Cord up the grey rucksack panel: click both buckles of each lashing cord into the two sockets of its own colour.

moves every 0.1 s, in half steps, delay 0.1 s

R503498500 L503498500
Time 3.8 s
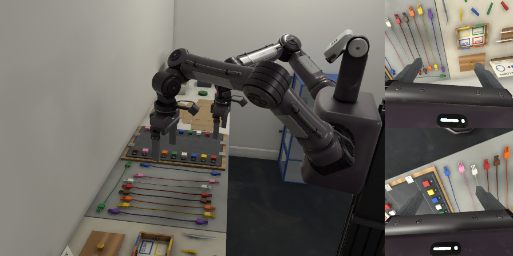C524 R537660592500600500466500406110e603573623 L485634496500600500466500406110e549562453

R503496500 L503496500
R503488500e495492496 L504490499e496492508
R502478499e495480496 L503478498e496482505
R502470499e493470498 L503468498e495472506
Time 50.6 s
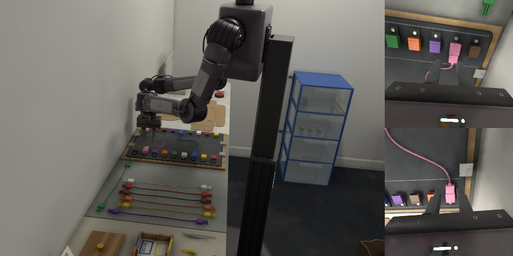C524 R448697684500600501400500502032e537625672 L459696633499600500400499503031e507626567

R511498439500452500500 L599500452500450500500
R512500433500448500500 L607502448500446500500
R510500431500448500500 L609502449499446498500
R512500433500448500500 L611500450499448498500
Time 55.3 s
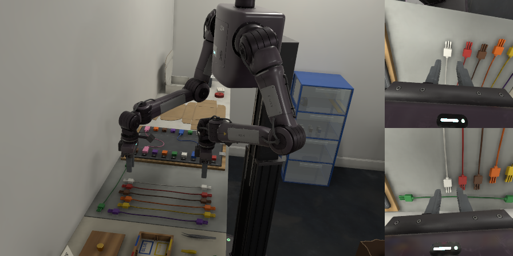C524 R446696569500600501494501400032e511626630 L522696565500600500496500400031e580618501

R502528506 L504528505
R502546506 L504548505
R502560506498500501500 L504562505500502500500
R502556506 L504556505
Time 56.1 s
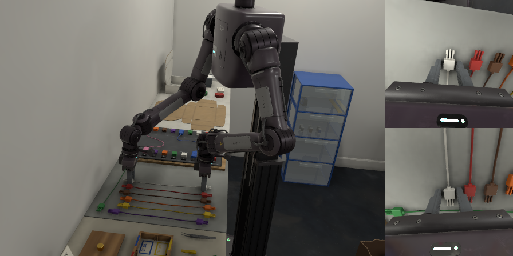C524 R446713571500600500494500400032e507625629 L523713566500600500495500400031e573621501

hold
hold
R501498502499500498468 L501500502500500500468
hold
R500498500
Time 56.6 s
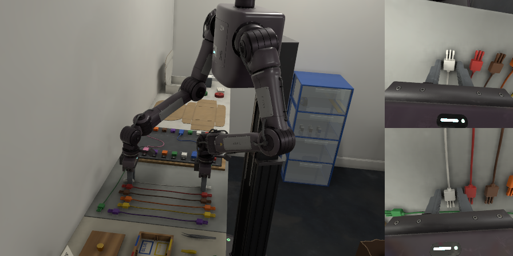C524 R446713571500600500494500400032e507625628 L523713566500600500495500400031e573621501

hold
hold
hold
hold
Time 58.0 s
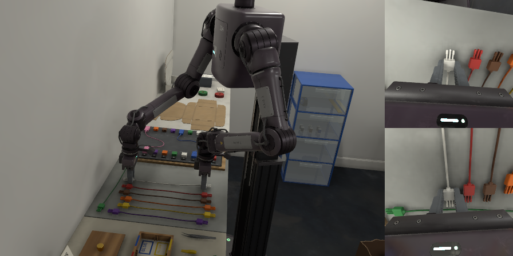C524 R446710570500600500494500400021e501623632 L523710566500600500495500400020e574620501

R516404551500516500500 L502406499498516501500
R526426586500528500500 L499428496498528501500
R534458613502538499500 L495458496498538501500
R542484624502544499500 L487482500499544498500
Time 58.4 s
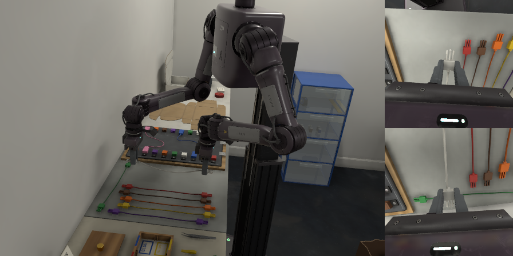C524 R449692581499600499482499402021e515628637 L523692565499600500482500402020e581617501

R549498623502546499500 L482496503499546498500
R555502621500546500500 L479500509500546500500
R559500613500546500500 L475500514498546501500
R564500607502546499500 L471498518498544501500
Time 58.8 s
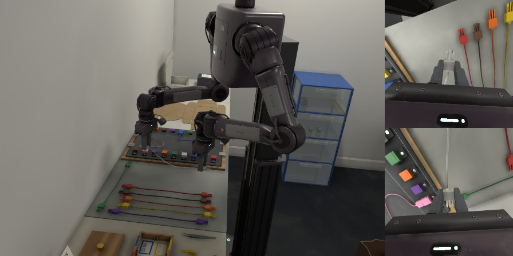C524 R459690608499600499450499413021e537630645 L519690566500600500450500414020e582620506

R570500600502546499500 L464498522500544500500
R573500595500546500500 L460500526500546500500
R577500590501546502500 L457500533500546500500
R581502586503544500500e580460499 L452498537500544500500
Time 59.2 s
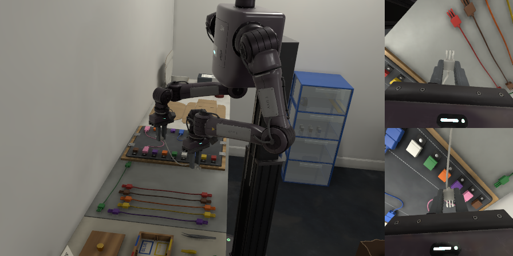C524 R474690630500600499423499436021e559624647 L511690571500600500423500436020e576625515

R585502581500544500500e575458485 L448498540500544500500
R586500573500544500500e572452472 L445498543500542500500
R577498557500536500500e560454474 L449498539500536500500
R556500537502526499500e537468489 L465498527501526502500
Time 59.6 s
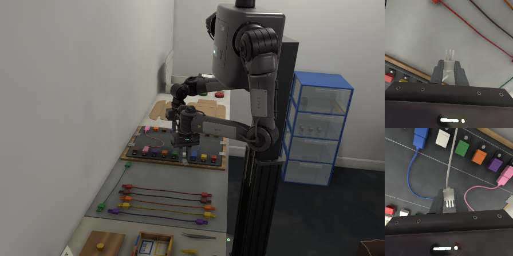C524 R492690648499600500406499466021e577615644 L499690580500600500406500466020e565629527

R533500520502514499500e518484501 L482498516501514502500
R515498509500506500500e507494502 L493500508
Re501500502 L498500501500502500500
R500500497 L503500498
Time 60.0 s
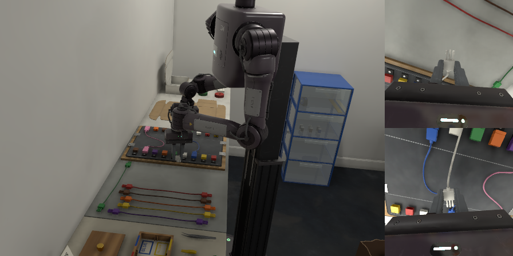C524 R500690654499600500402499479021e582610643 L494690584499600500402500478020e558630530

hold
hold
hold
R502500496 L505498496
hold
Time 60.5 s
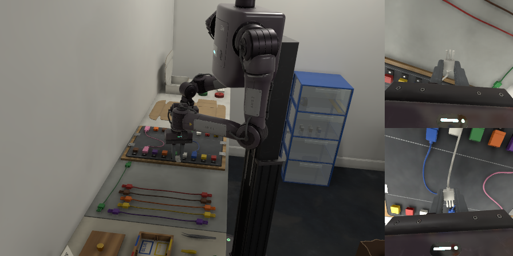C524 R500690654499600500402499479021e582610643 L494690584500600500402500479020e558630531

R503498498
hold
hold
hold
B499496491
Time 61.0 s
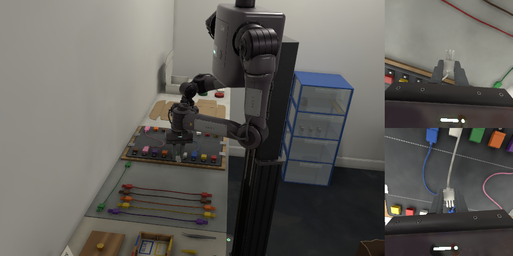C524 R500690654499600500402499479021e582610643 L494690584500600500402500479020e559630530

B498490476
B497482459
B496477446
B495474439
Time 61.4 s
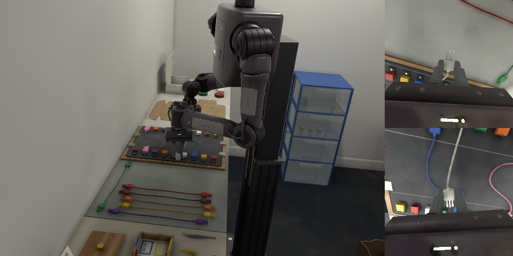C524 R505690661499600500401499485021e585610646 L493690591500600501401500485020e555630535

B495474438
B495476444
B496481455
B498488471
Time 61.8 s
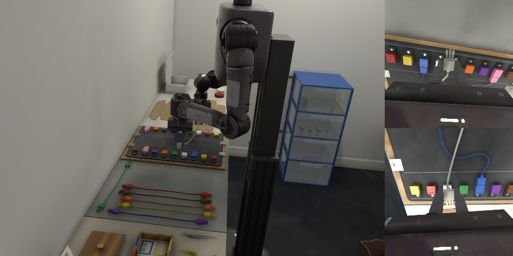C524 R518690683499600500400499504021e595610652 L495690617500600500400500504020e544630548

B499495488
hold
hold
hold
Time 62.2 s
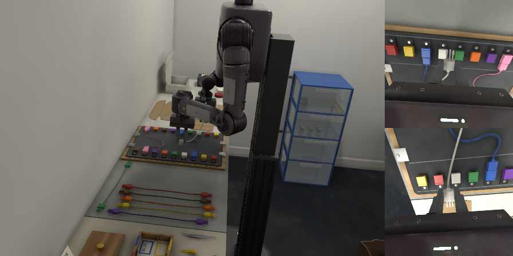C524 R523690688499600500400499509021e599610654 L496690623500600500400500509020e542630552

hold
hold
R503500500
hold
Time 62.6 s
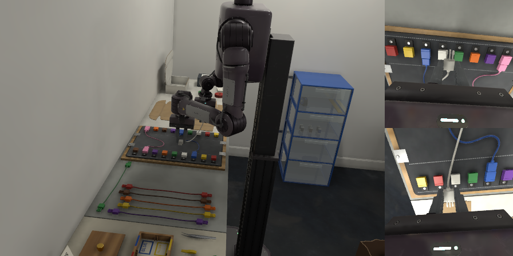C524 R523690688499600500400499509021e598610653 L496690623500600500400500509020e542630552

hold
hold
R495510486 L507510512
R488524471 L515526529
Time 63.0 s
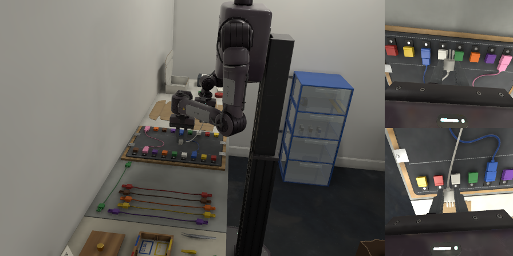C524 R523690688499600500400499509021e598610653 L496689623500600500400500509020e542630552

R479542450 L521546550
R476556435 L526560563502502499500
R481558446500500500500 L522560551
R489548466 L514550532
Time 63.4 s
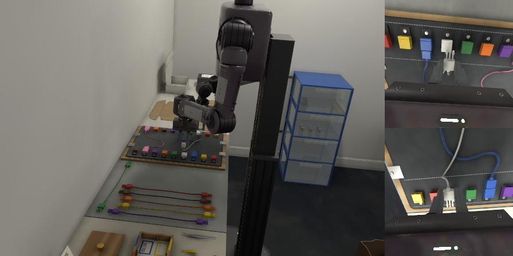C524 R519699678500600500400500509021e601610671 L500699633500600500400500510020e531629555

R495532481 L508534514
R501516492 L504518502
R502506496
hold
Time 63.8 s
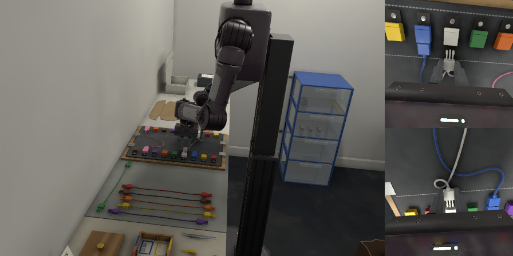C524 R517707673500600500400500509021e598612677 L502707638500600500400500510020e525629557

hold
hold
hold
R502498499502502499500
